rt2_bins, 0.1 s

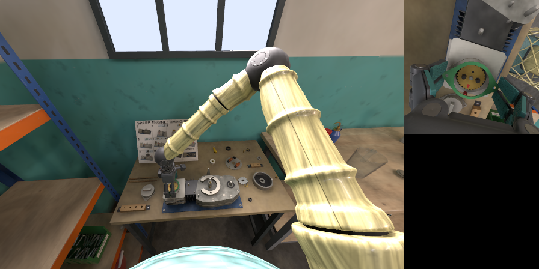R 549 124 916, 1 0 -100, -100 1 -1, 101. Camera 136 -7 1574, 79 -6 -61, -7 -100 0

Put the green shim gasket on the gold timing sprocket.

0 128 128 126 128 128 128 45
